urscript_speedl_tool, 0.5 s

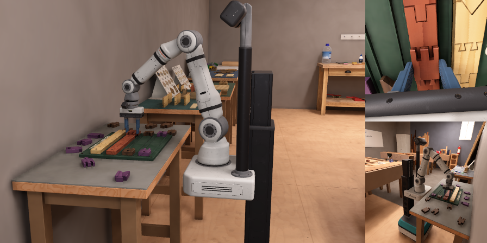R -249 460 1933, 0 100 0, -99 0 17, 43. Base. Camera 505, 0 21 98, 100 0 0

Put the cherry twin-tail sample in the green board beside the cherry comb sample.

speedl(in_tool([-0.001, 0.001, 0.018, -0.01, -0.01, -0.02]), a=5)
rq_move(176)
set_base([0.000, 0.000, 0.000])
